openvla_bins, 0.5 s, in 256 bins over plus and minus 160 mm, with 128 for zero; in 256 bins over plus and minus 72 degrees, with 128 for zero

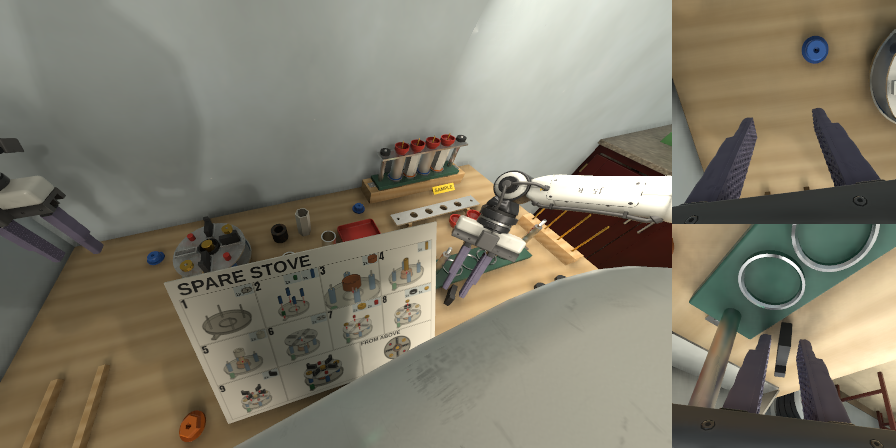R 291 156 548, -31 89 33, 83 42 -37, 28. L -550 56 473, 0 66 75, 96 -22 20, 60. Base. Head -24 49. Camera 1368, 0 -66 -75

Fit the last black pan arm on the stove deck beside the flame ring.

128 129 129 128 128 128 0 128 128 128 128 128 128 119 128 128 128 128 128
